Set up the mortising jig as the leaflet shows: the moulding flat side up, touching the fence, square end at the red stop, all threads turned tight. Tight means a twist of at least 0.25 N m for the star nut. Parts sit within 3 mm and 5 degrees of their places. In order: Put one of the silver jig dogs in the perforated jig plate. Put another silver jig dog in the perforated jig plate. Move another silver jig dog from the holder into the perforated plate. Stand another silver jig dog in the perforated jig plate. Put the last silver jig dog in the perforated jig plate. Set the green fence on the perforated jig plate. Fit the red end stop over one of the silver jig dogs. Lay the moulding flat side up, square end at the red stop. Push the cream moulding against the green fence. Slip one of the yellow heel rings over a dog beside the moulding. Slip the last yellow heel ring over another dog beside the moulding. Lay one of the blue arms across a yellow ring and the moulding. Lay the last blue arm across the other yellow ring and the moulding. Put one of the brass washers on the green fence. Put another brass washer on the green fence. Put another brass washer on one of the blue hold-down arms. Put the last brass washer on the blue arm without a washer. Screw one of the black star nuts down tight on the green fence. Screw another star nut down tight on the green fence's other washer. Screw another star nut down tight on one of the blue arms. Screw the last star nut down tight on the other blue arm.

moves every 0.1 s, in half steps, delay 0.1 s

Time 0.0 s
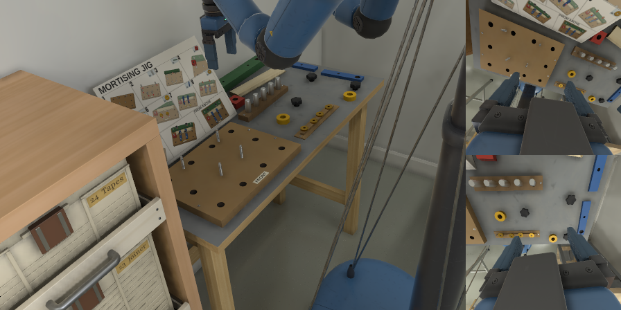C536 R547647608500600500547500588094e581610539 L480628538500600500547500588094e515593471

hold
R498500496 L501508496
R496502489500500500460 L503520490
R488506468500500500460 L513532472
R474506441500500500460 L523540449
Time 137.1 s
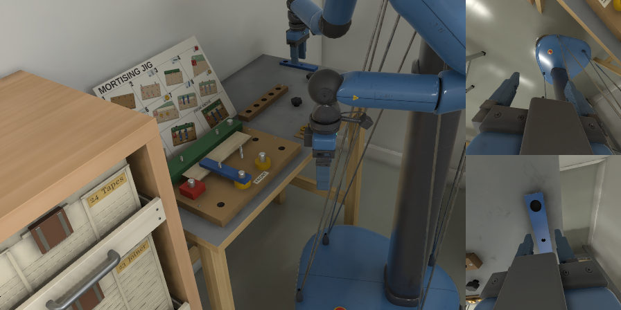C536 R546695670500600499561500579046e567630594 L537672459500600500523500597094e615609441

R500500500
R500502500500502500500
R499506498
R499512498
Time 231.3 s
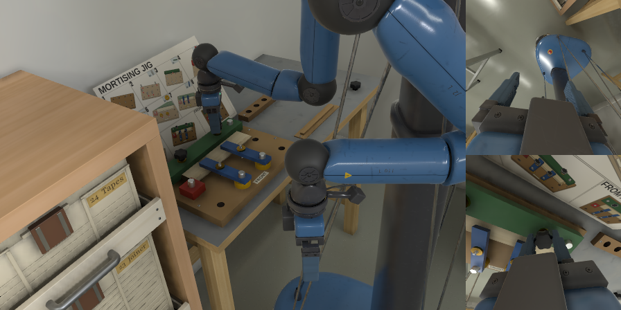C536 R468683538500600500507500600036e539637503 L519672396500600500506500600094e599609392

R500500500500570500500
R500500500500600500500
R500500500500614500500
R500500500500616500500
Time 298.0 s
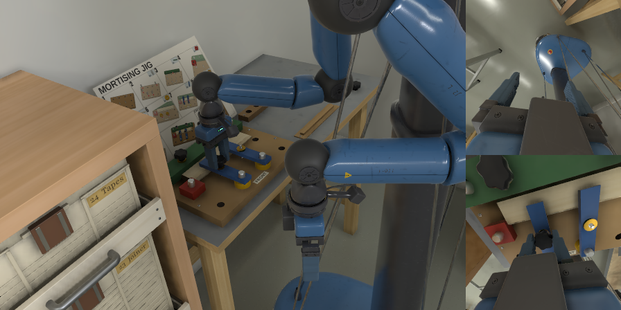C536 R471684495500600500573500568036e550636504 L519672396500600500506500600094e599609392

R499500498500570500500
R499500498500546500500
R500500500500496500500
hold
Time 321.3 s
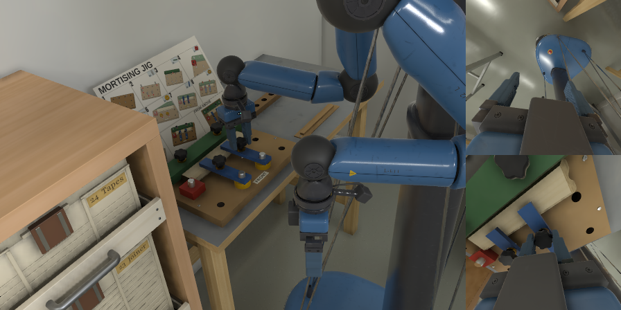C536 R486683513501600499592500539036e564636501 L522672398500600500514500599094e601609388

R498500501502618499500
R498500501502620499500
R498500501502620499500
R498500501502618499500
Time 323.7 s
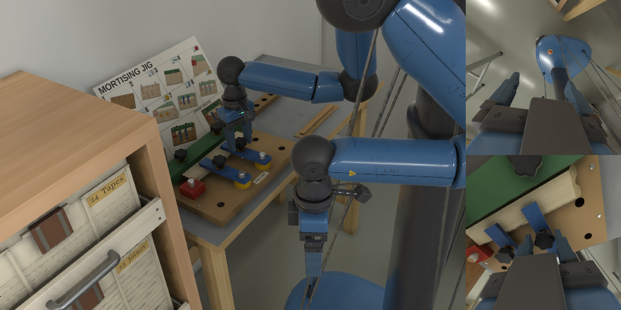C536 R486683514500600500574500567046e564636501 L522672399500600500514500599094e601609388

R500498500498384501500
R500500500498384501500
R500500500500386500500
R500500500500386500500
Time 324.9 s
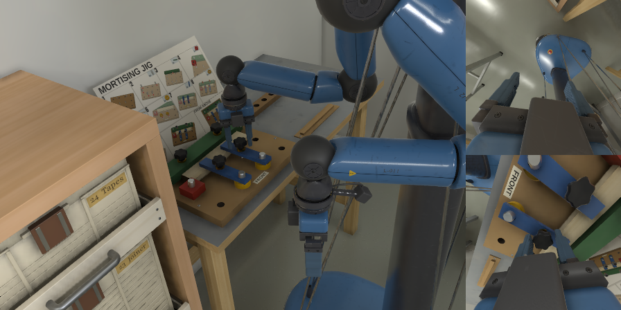C536 R486683514500600499402500480046e564636501 L522672399500600500514500599094e601609388

R500500500500384500500
R500500500500392500481
R500500500500422500500
R500500500500456500500
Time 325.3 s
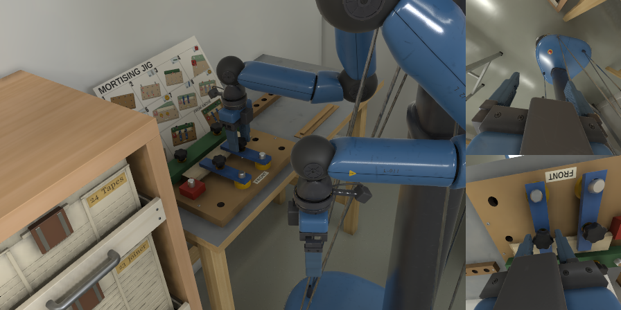C536 R486683514500600500448500415046e564636501 L522672399500600500514500599094e601609388

R500500500500482500500
hold
hold
hold
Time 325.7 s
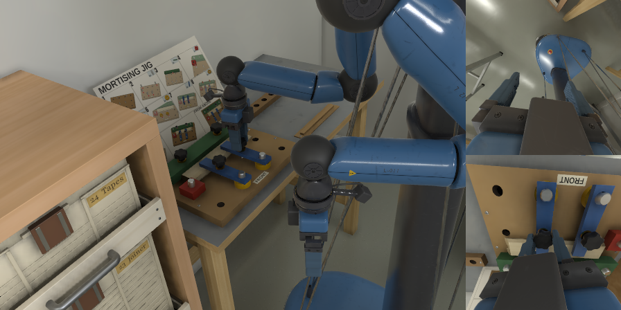C536 R486683514500600500459500409036e564636501 L522672399500600500514500599094e601609388

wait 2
R499498498498548501500
R499498498500598500500
R499498498500616500500
R499498498500618500500
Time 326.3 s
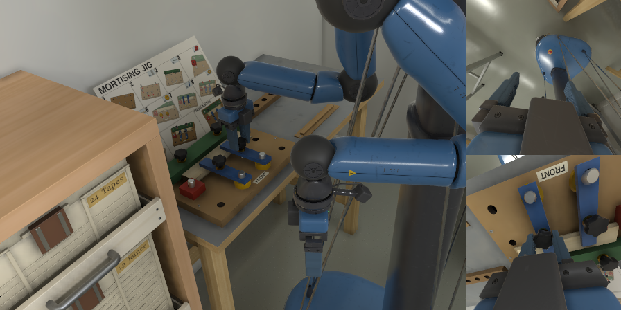C536 R486683514500600500423500437036e564636501 L522672399500600500514500599094e601609388

R499498498500618500500
R498498497500618500500
R498498497500618500500
R498498497500620500500
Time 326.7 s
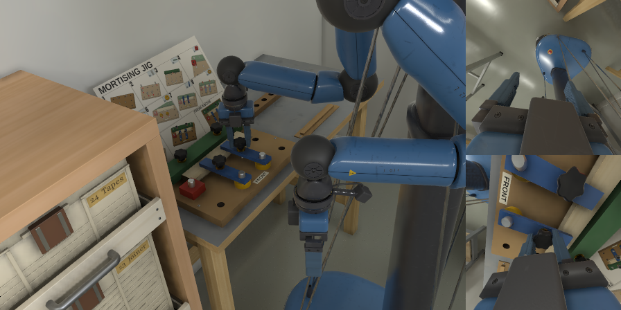C536 R486684514500600500402500520036e564636501 L522672399500600500514500599094e601609388

R496500497500620500500
R496500497500618500500
R496500497500618500500
R496500497500618500500
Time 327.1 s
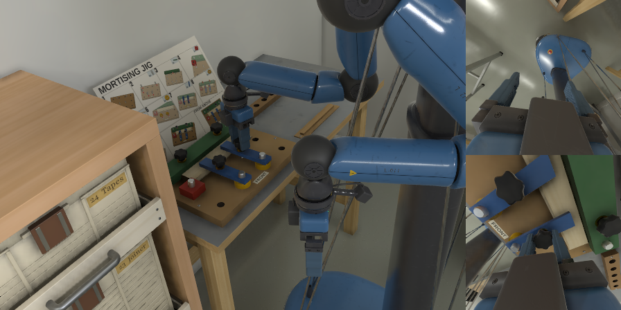C536 R487684514500600500453500588036e564636501 L522672399500600500514500599094e601609388

R496500497500618500500
R495500498500618500500
R496500500500618500500
R496500500501618502500
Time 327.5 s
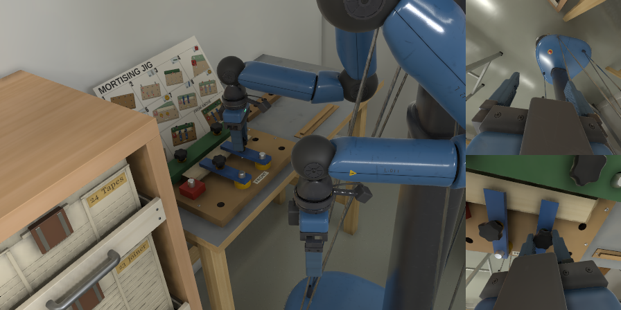C536 R487684514501600500539500592036e564636501 L522672399500600500514500599094e601609388

R496500500501620502500
R496500500500620500500
R496500500502618499500
R496500500502618499500
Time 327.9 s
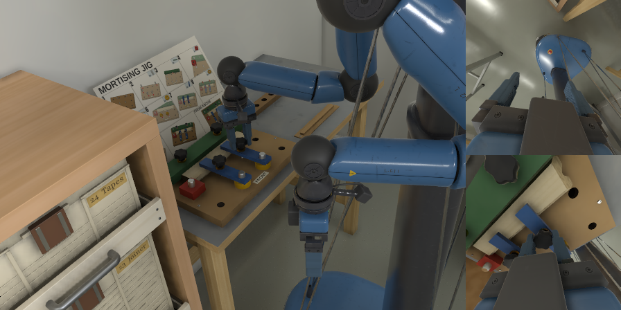C536 R486684513500600499596500528036e564636501 L522672399500600500514500599094e601609388

R498500501502618499500
R498500501500620500500
R498500501500620500500
R498500501502618499500
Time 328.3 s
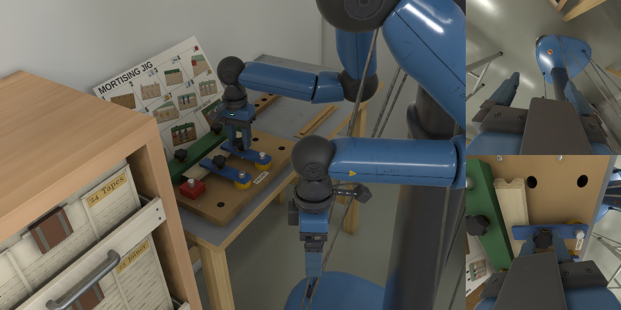C536 R486684513500600500582500443036e564636501 L522672398500600500514500599094e601609388

R498500501502616499500
R500500500500608500510
R500498500500568500500
R500498500500524500500
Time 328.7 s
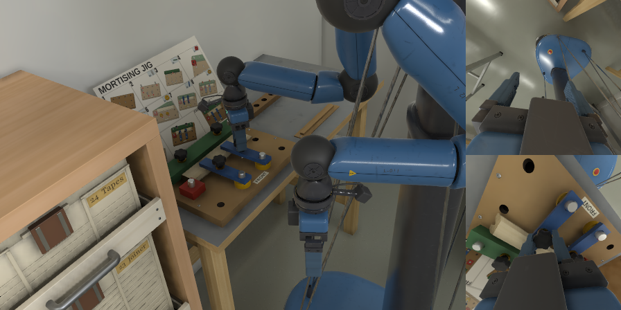C536 R486684514500600500515500401036e564636501 L522672399500600500514500599094e601609388

R499498498500504500500
hold
R500500500
R501500502500492500500
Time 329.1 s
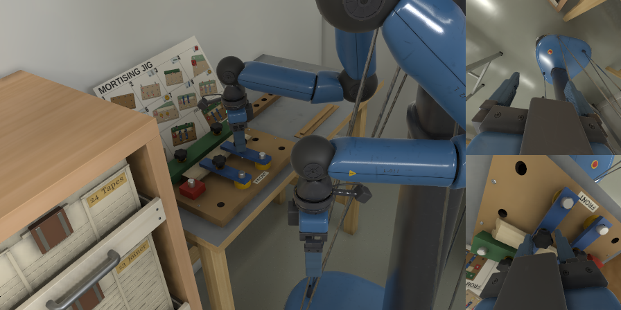C536 R486684513500600500510500401046e564636501 L522672399500600500514500599094e601609388

R500500500500452500500
R500500500500408500500
R500500500500390500500
R500500500500386500500
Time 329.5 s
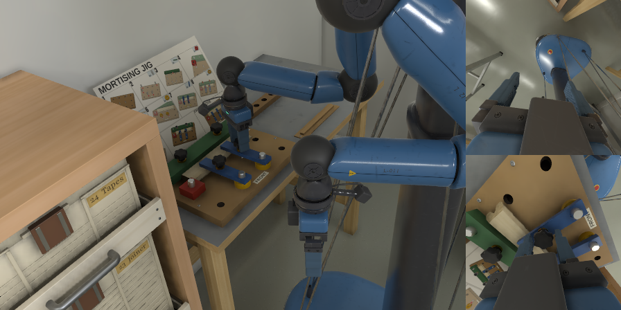C536 R486684514500600500554500416046e564636501 L522672399500600500514500599094e601609388

R500500500500384500500
R500500500500384500500
R500500500500386500500
R500500500498386501500
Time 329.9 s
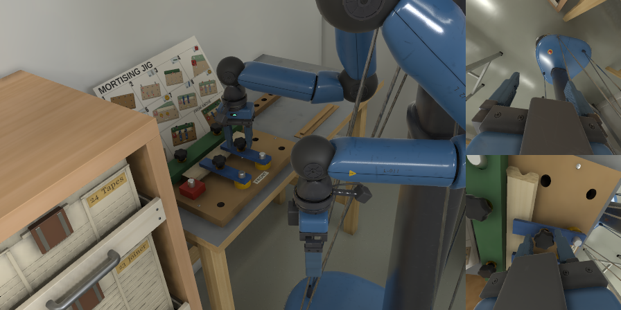C536 R486684513500600500599500487046e564636501 L522672399500600500514500599094e601609388

R500500500499384498500
R500498500500384500500
R500498500500386500500
R500500500500386500500
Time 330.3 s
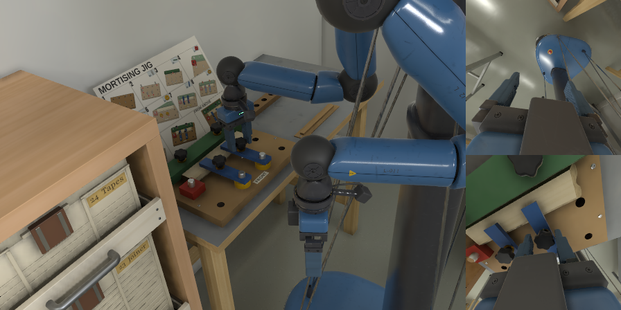C536 R486684513500600500574500567046e564636501 L522672399500600500514500599094e601609388

R500500500500386500500
R500500500500386500500
R500500500500384500500
R500500500500384500500
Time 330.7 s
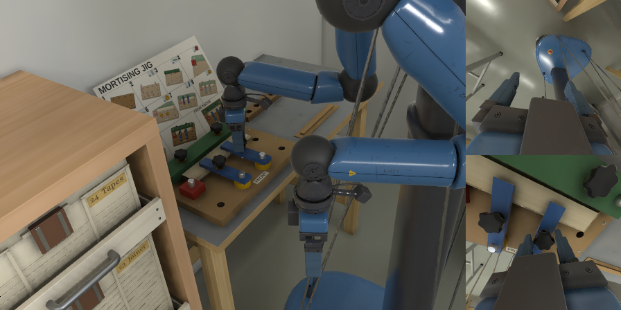C536 R486684513500600500497500600046e564636501 L522672399500600500514500599094e601609388

R500500500500386500500
R500500500500386500500
R500500500500384500500
R500498500500384500500
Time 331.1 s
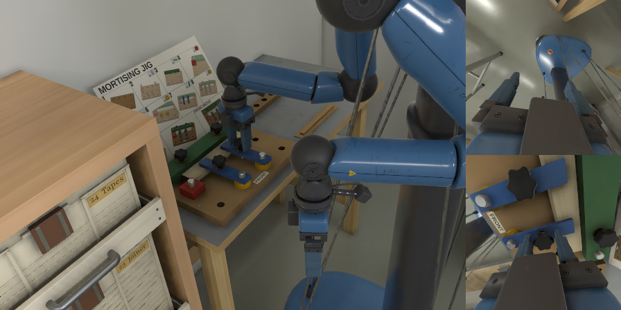C536 R486684513500600500421500562046e564636501 L522672399500600500514500599094e601609388

R500498500500386500500
R500500500500386500500
R500500500500384500500
R500500500500384500500
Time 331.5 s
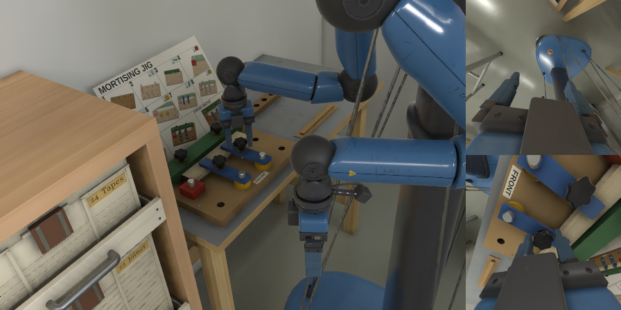C536 R486684513500600500402500480046e564636501 L522672399500600500514500599094e601609388

R500500500498386501500
R500500500498392501481
R500500500500422500500
R500498500500456500500
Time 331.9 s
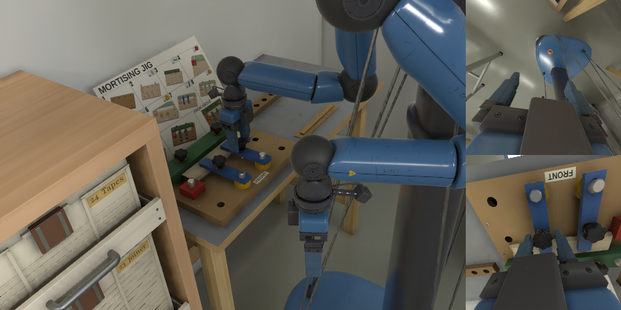C536 R486684513500600499448500415046e564636501 L522672399500600500514500599094e601609388

R500498500500482500500
hold
hold
R499498498500500500500
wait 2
